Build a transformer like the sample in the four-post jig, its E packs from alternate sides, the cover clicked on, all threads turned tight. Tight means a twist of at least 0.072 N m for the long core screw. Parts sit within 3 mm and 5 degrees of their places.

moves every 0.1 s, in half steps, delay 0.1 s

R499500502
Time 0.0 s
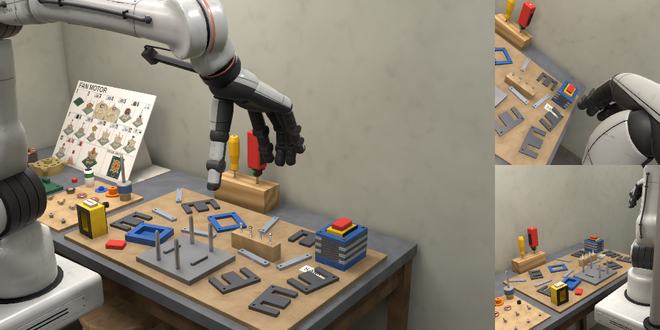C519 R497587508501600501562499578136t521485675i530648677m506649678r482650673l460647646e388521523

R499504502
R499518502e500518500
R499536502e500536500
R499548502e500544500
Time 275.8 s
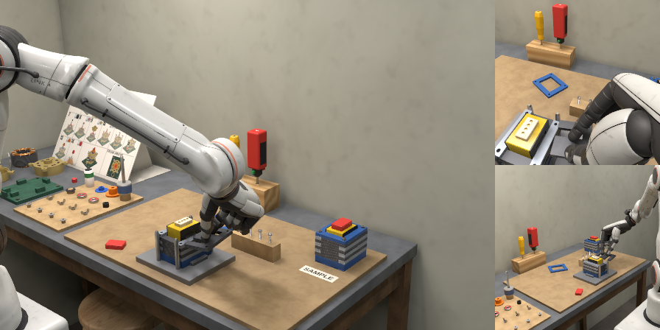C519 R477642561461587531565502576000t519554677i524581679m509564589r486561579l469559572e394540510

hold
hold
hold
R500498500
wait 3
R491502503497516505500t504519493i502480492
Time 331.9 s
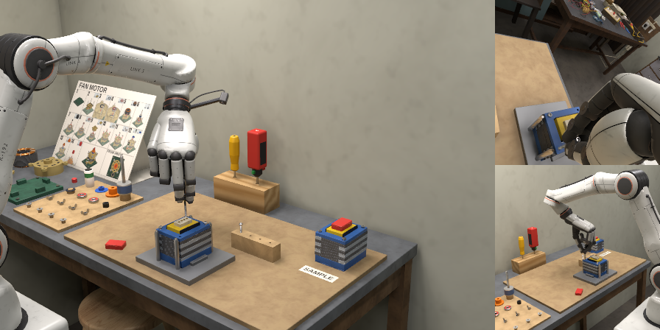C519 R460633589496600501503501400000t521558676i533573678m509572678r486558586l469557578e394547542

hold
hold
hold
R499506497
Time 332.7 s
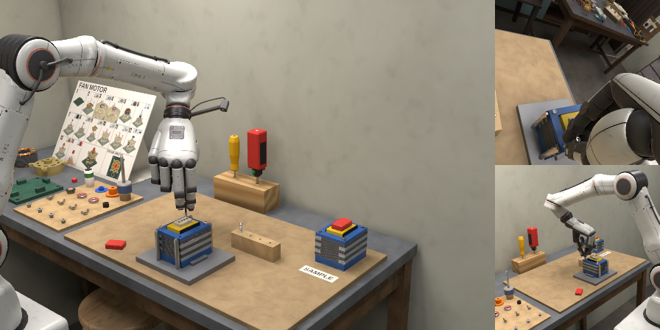C519 R460638588496600501503501400000t521558676i533573678m509572678r486558586l469557578e395547543

R501510498
hold
hold
hold
R499498494t501501500i500499500m500501500
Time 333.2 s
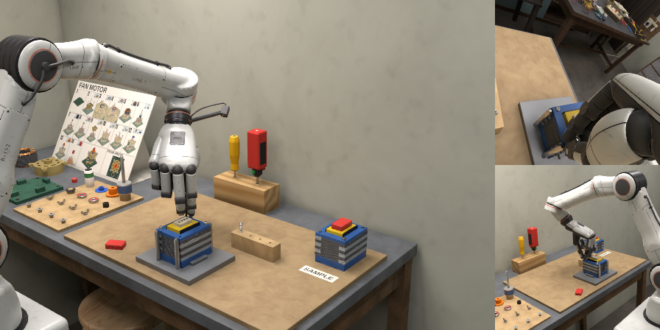C519 R460641588496600501502501400000t521558676i533573678m509572678r486558586l469557578e395548543

Rt501497500i501504500m500506500r500500503l501500502
Rt500492500i501513501m500511500r500499506l500500504
R499498497t500490500i501511500m500511500r500499507
R499494497i500507500r500500503l500500502
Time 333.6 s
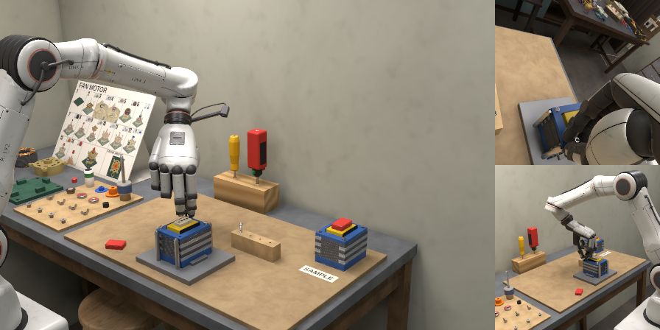C519 R460641588496600501502501400001t521555676i534578678m509578677r486558589l470557580e395547543

R499490497r500500502l500499502
R498482499
R501478498l501499501
R510484499l501499501
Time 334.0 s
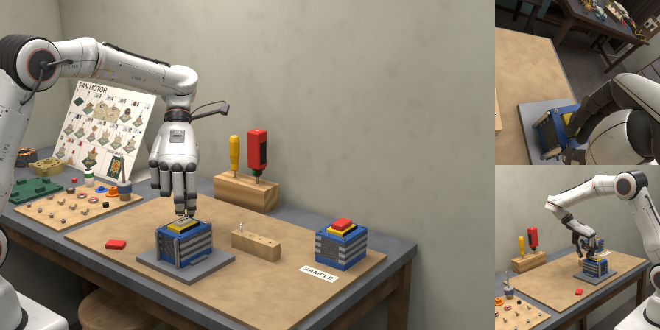C519 R460639588496600501502502400015t521548676i534585678m509585678r486557594l469556583e395547543

R528494501t500498500i500502500m500502500
R567500508499500497500
R602506512501500496500
R618524513501500496500
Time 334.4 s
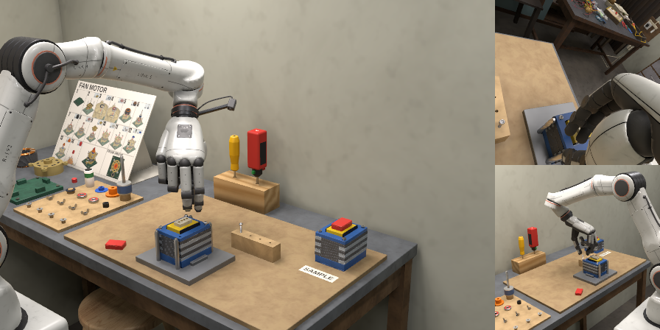C519 R468637589497600501503501400018t521547676i534586678m509586678r486557594l470555584e399550545

R614540512501500496500
R580538509
R544528505501498496500
R516512501
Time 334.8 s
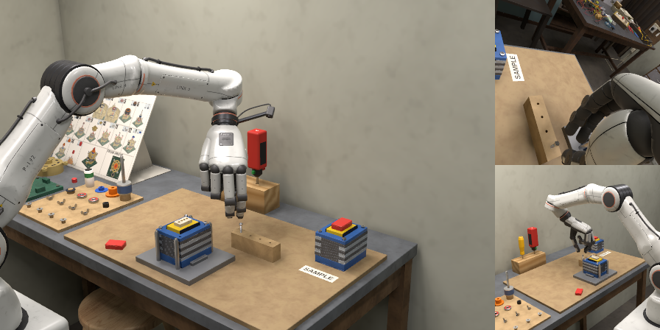C519 R490644592498600500502500400019t521546676i534587678m509587678r486557594l470555584e413563553

hold
hold
hold
R498514499501500498500
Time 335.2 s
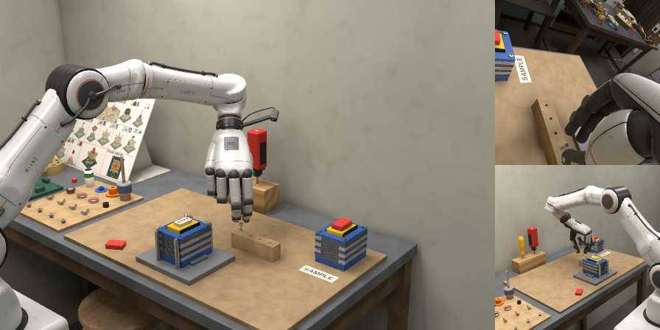C519 R492646592500600501503501400019t521546676i534587678m509587678r486557594l470555584e414564554

R498530499
R498534499
R499526497
R499518497
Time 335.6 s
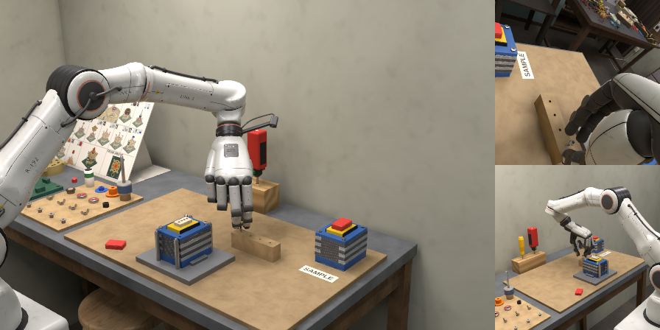C519 R493651592500600501503501400019t521546676i534587678m509587678r486557594l470555584e414565555

R499510497
R498504499
hold
R498498499
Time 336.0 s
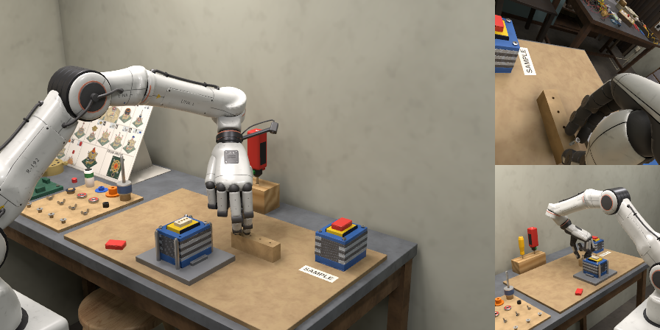C519 R493654592501600501503501400019t521546676i534587678m509587678r486557594l470555584e415565555

Rt500502500i500497500m500498500
Rt500504500i500494500m500495500
Rt500504500
Rt500504500i500494499m500495500
Rt500503500i500494500m500495500
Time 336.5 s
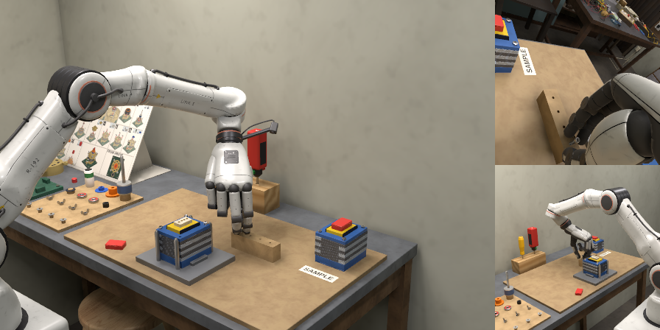C519 R493654592501600501503501400011t521549676i534582678m509582678r486557594l470555584e415565555

Rt500503500m500495500
Rt500504500i500495500m500495500
Rt500504500m500496500
Rt500504500
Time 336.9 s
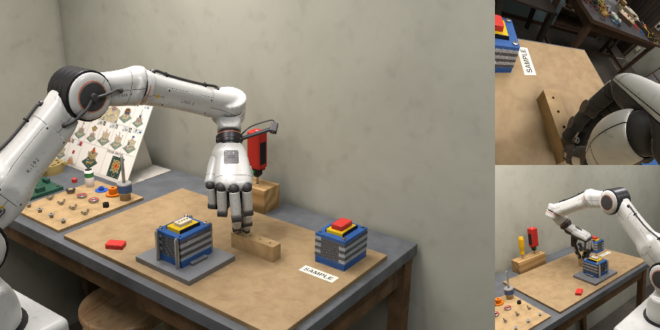C519 R493654592501600501503501400000t521554676i534574678m509575678r486557594l470555584e415565555

Rt500504500
Rt500499500i499499500
Rt500502499i499498499m499498499r500500498l500501499
Rt500503499r500500496l501501497
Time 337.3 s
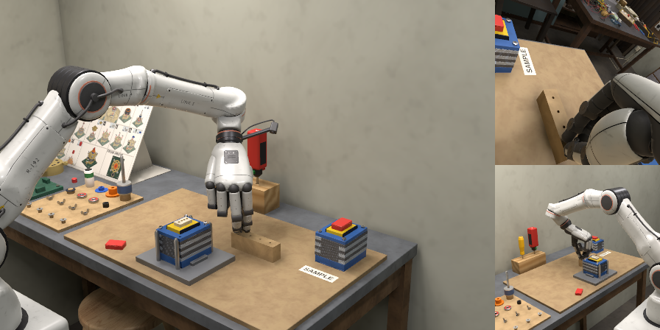C519 R493654592501600501503501400000t522557677i534573678m509574678r486557594l470555584e415565555

Rr500500496l501501496
Rr500500496l500500496
Rr500501497l500501497
R498494499r499501497
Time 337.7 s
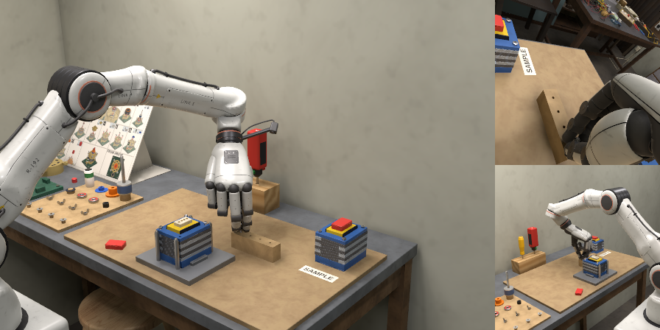C519 R493654592501600501503501400000t521558676i534573678m508573677r486557589l470556580e415565555

R498486499
R498472499
R501460498r500501499
R501456498
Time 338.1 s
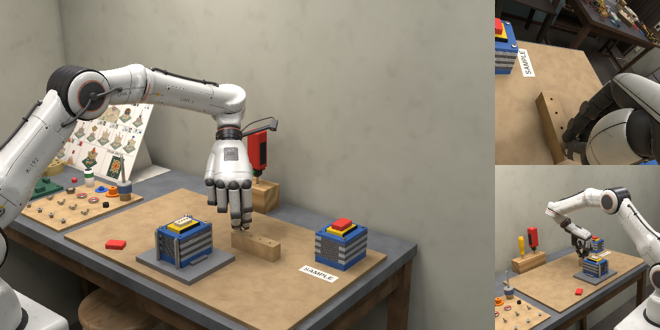C519 R492651592501600501503501400000t521558676i534573678m508573677r486558587l470557578e414564554

R499464497
R494470494500504500500
R486474489500510500500
R466458468500526500500
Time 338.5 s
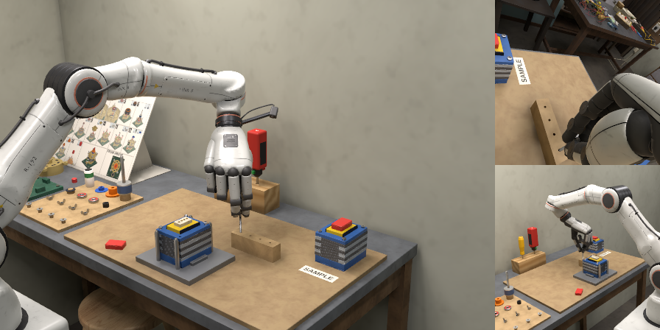C519 R492642592501600501501501400000t521558676i534573678m508573677r486558586l470557578e413562553

R439434444500546500500
R417420422500564500500
R403426411499574502500
R401458410498574503500
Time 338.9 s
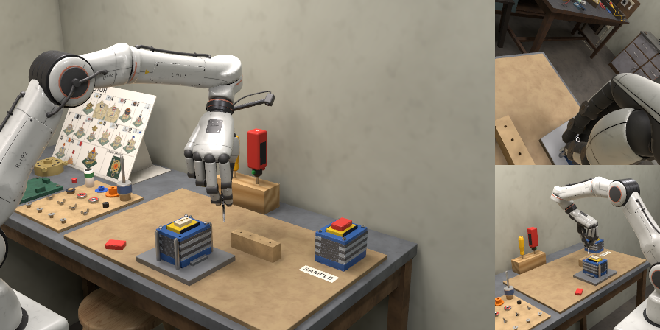C519 R478629579502600502465502407000t521558676i534573678m508573677r486558586l470557578e405551541

R409500417499568504500
R429524437498554506500
R457524460498534506500
R479516481498516503500
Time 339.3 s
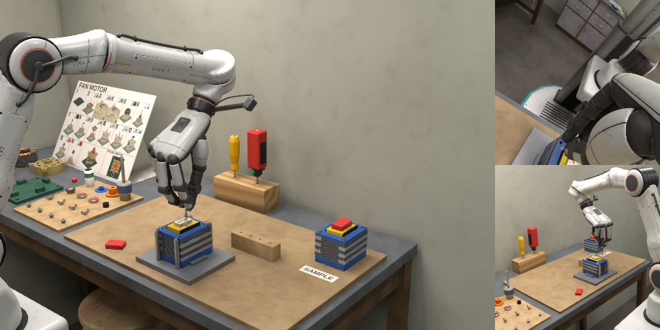C519 R461628564502600502428503431000t521558676i534573678m508573677r486558586l470557578e398544531

hold
hold
hold
R498502499
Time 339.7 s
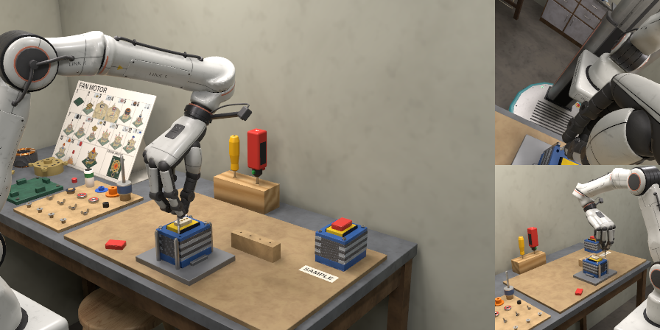C519 R460630563501600501425501434000t521558676i534573678m508573677r486558586l470557578e399544530

R498506499499500497500
R498508499501500496500
R498504499501500496500
hold
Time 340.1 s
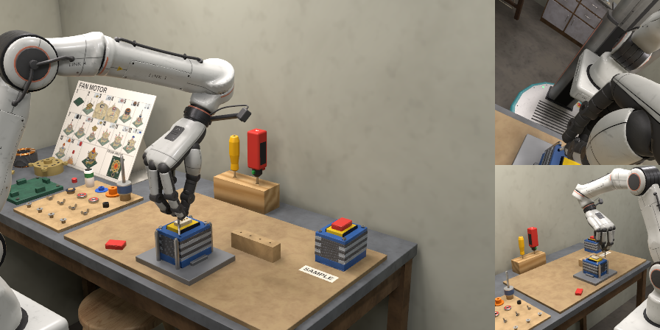C519 R460631563503600500425503434000t521558676i534573678m508573677r486558586l470557578e398544530

hold
R499502497
R499506497
R499510497
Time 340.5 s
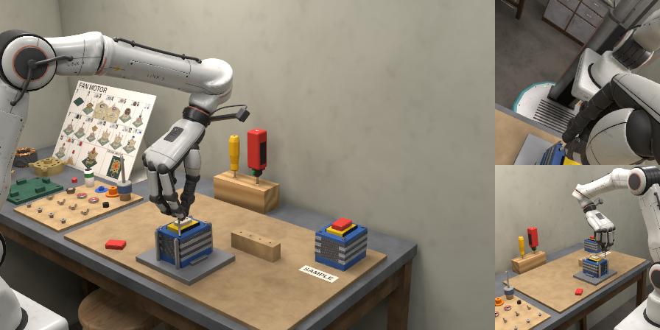C519 R460632563504600500425503434000t521558676i534573678m508573677r486558586l470557578e398544530

R498510499
hold
R499500497
hold
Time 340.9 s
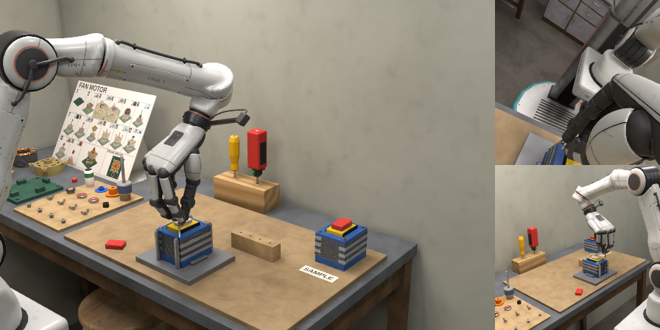C519 R460634562504600500425503434000t521558676i534573678m508573677r486558586l470557578e398544530

hold
R498508499
R498516499
R498520499
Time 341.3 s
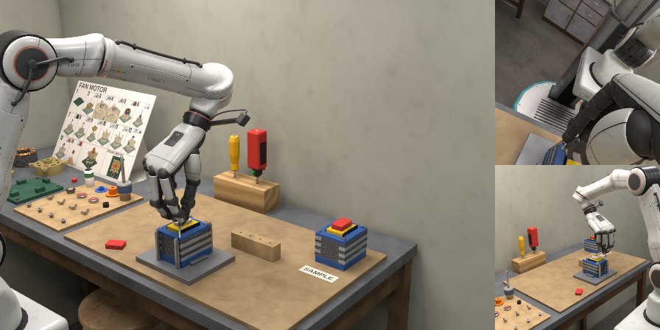C519 R460634562504600500425503434000t521558676i534573678m508573677r486558586l470557578e398544530

R498520499
R498520499
R498520499
R499514497
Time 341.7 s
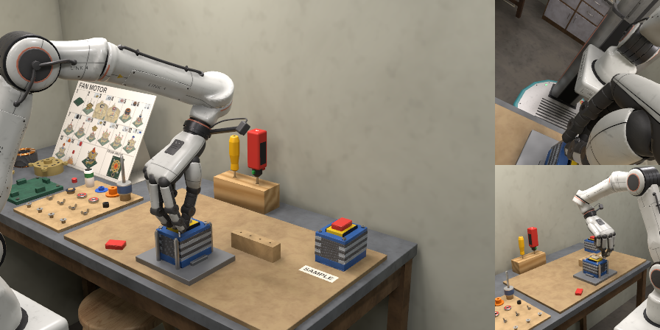C519 R460639562504600500425503434000t521558676i534573678m508573677r486558586l470557578e399545531

R499508497
hold
hold
R498498499
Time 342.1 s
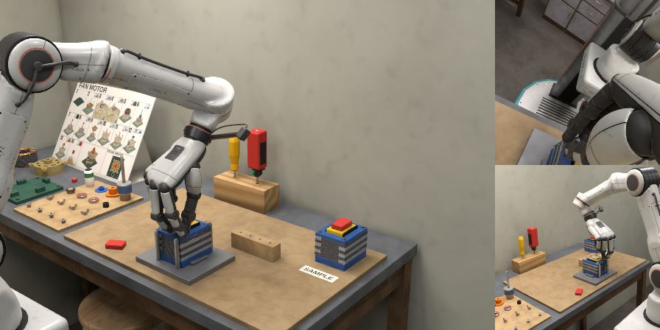C519 R460642562504600500425503434000t521558676i534573678m508573677r486558586l470557578e400545531

hold
hold
R497498498t500499500i500502500m501502500r500500501l501499501
Rt500494500i500507500m501508500r500498504l501498504
R498498496t500491501i501512501m500511501r500499507l501498504
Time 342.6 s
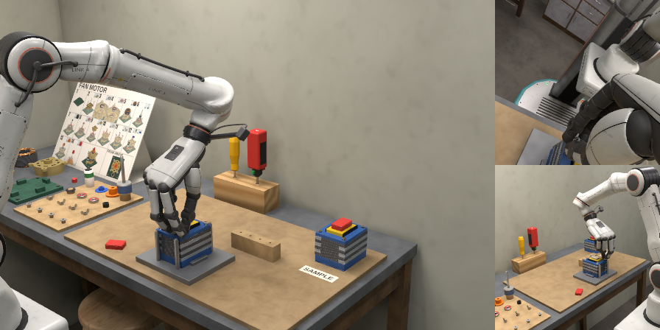C519 R460642562504600500425503434000t521557676i534574678m509574677r486558587l470557579e400545531

Rt500492501i500509501m500509501l500499504
R498496499i500505500r500500503
R498492499t500498500l500500502
R498482499
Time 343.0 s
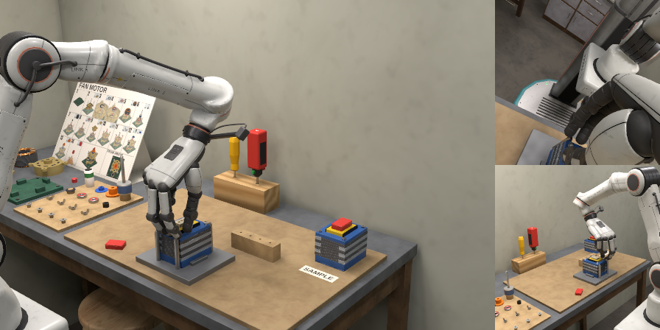C519 R460641562504600500425503434015t521549677i534584678m509585678r486557593l470555584e399544531

R498476499
R492476505500498500500
R482478512499492502500t500498500i500502500m500502500
R455474533499482502500t500492500i500508500m500508500
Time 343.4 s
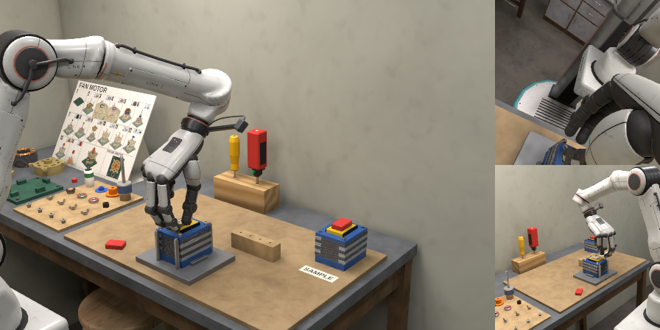C519 R459637563504600501426503433015t521548677i534585678m509585678r486557594l470555585e398544530

R427472553499470502500t500488500i500512500m500512500
R406496568499462502500
R398530577498460503500
R395564577497458505500
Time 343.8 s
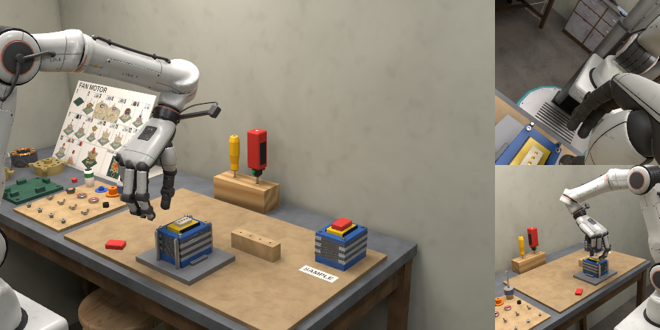C519 R440636577502600500447501415039t521536677i534597678m509597678r486557594l470555585e388542533

R395582577497458505500
R402588570499460504500
R416580560501466503500
R443554539502478504500
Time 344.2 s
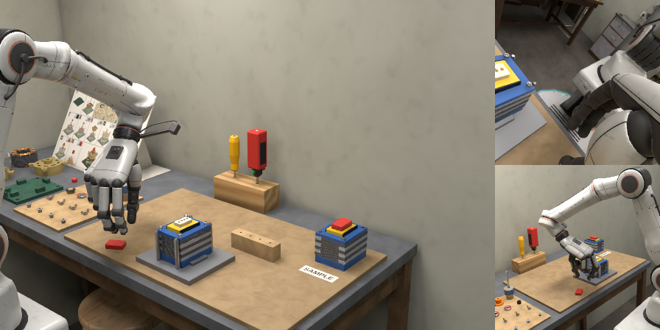C519 R421652590501600497471497404040t521536677i534597678m509597678r486557594l470555585e385544541

R471528519502490504500
R491510506
hold
R502500497502500501500
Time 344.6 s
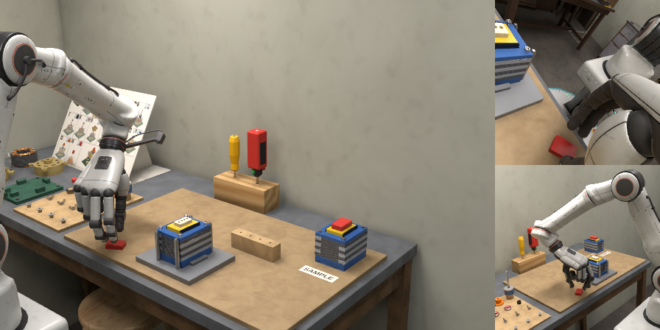C519 R415658595500600497478497402040t521536677i534597678m509597678r486557594l470555585e383546547

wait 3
R501498498
hold
R501498498
hold
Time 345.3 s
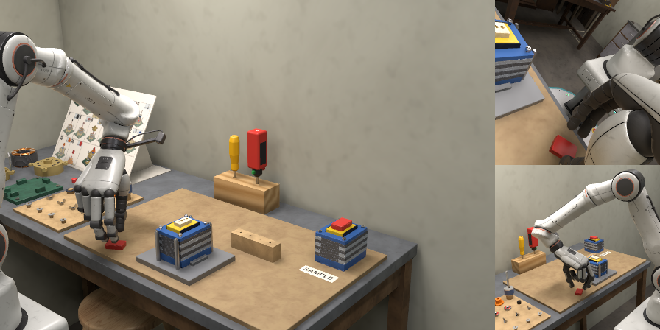C519 R415658595500600497479497402040t521536677i534597678m509597678r486557594l470555585e383546546

hold
R499516497
R499532497
R498530499
R498516499
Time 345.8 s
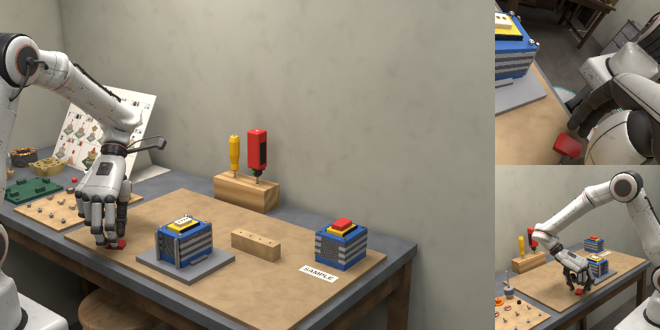C519 R415663595500600497479497402040t521536677i534597678m509597678r486557594l470555585e384547549

R499506497
hold
hold
Rt500505500i500498500m500497500
Rt500507500i500496500m500494500
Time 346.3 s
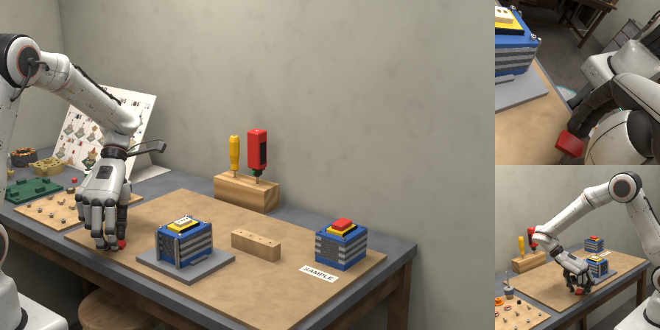C519 R415664595500600498479498402040t521536677i534597678m509597678r486557594l470555585e384547549

hold
Rt500506500i500496501m500494500
Rt500505500i500496501m500494500
Rt500505500i500495500m500494500
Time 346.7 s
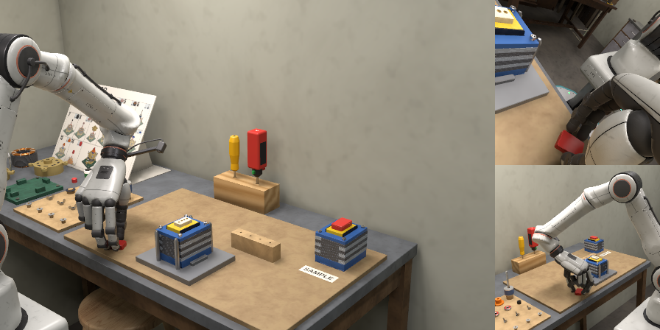C519 R415664595500600498479498402028t521542677i534592679m509590678r486557594l470555585e384547549

Rt500501499i500493499m500500499
Rt500505499i500497499m500497499
Rt500509498i499497499m500496498r500501497l501501497
Rt501508498i499498499r500500496l501501496
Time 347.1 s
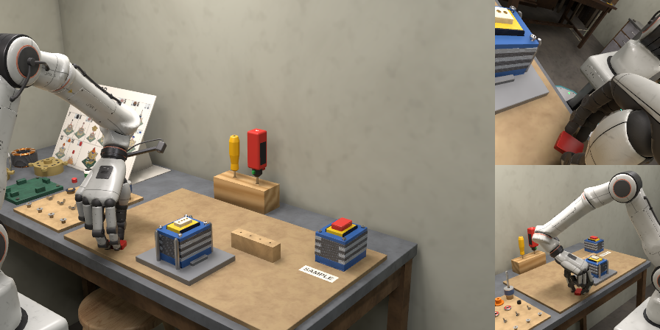C519 R415664595500600498479498402026t521542677i534588678m509589678r486557594l470555585e384547549

Rt501508498r500500496
Rr500500496l500501496
hold
Rr500501496l500501497
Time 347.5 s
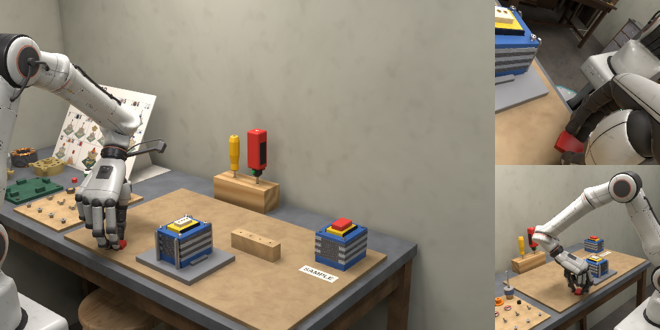C519 R415664595500600498479498402025t521543677i534589678m509588678r486557589l470556580e384547549

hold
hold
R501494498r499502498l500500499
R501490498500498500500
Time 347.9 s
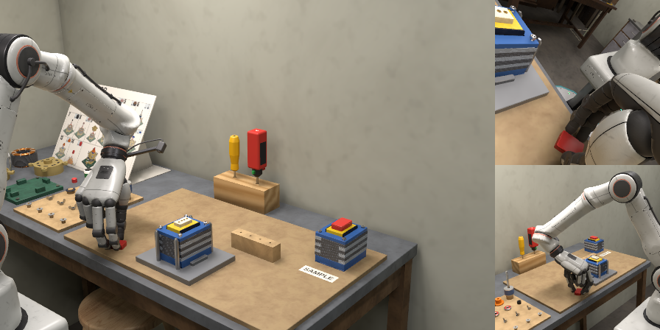C519 R415664595500600498479498402025t521543677i534589678m509588678r486558585l469557577e384547549

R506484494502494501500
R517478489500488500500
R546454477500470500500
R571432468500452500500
